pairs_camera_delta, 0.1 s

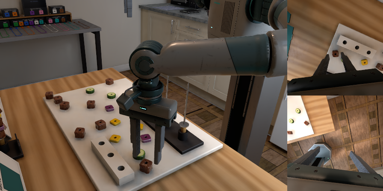R -81 -433 1285, -1 89 46, -17 -45 88, 128. L 9 154 641, -1 89 46, -90 -21 39, 49. Base. Camera 496, 1 -89 -46

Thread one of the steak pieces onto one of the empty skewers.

R: position x=+0 y=+0 z=+0 | L: position x=-1 y=+3 z=+1 rotation rx=-0.1 ry=-0.2 rz=+0.0 grip=+1 | base forward=+0 left=+0 turn_left=+0.0
